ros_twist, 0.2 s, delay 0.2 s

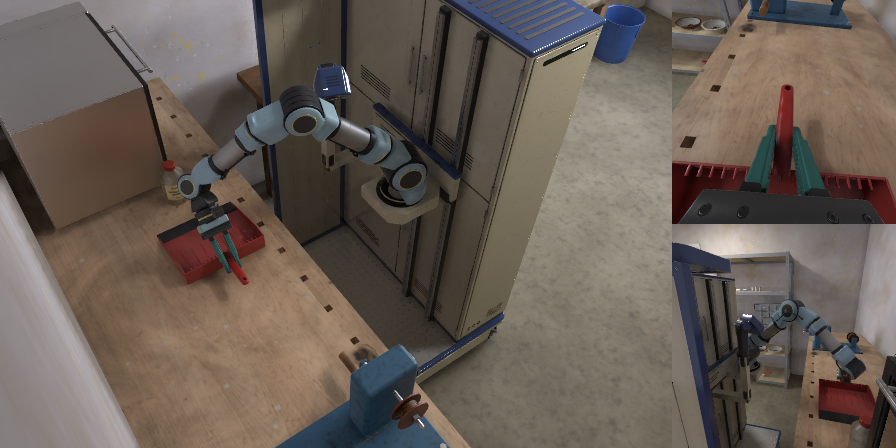R 138 -688 46, 74 -1 -67, -1 -100 0, 22. Camera 1194 -1073 1458, -55 37 -75, 56 83 0

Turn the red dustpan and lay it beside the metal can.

twist: {linear: {x: 0.001, y: 0.001, z: -0.002}, angular: {x: 0.00, y: 0.00, z: 0.00}}
gripper: {position: 0.000}
